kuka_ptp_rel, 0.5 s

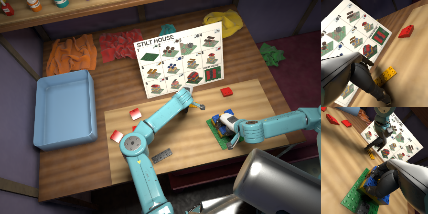R joints 86 35 -86 130 40 -89 81, 457 -74 865, 0 0 -100, 98 21 0, 25, tips 16 26 124, 25 66 125, 6 66 125. L joints 92 18 -91 74 56 -55 46, 653 40 830, 0 0 -100, -94 35 0, 70, tips 15 12 123, 16 -101 125, 6 -44 74. Torso joints 218. Base. Camera 114 217 1851, 46 -4 -89, -20 -98 -7

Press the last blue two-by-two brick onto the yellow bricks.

R: PTP_REL {A1 -0.15, A2 0.38, A3 0.00, A4 0.41, A5 -0.14, A6 -0.01, A7 0.02}
R: GRIP(10.2)
L: GRIP(70.0)
